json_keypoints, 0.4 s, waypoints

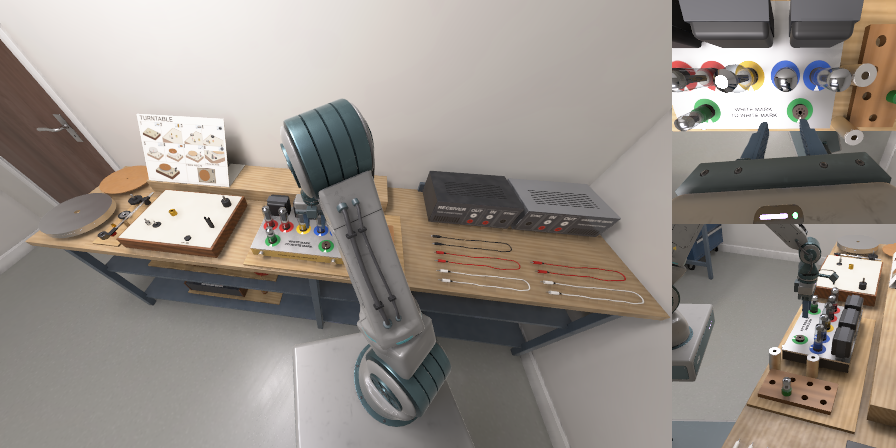R 530 117 175, 0 0 -100, -22 -98 0, 44. Base. Head -10 48. Camera 1 136 759, 66 -11 -74, -17 -99 0
{"arm": {"points": [529.5, 117.1, 294.8, 536.9, 148.1, 174.8, 523.2, 85.9, 174.8]}, "base": [0.0, 0.0, 0.000], "head": [-0.173, 0.837]}

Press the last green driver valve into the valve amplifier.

{"arm": {"points": [493.2, -27.3, 280.7, 497.5, 3.4, 160.5, 489.9, -59.8, 160.9]}}
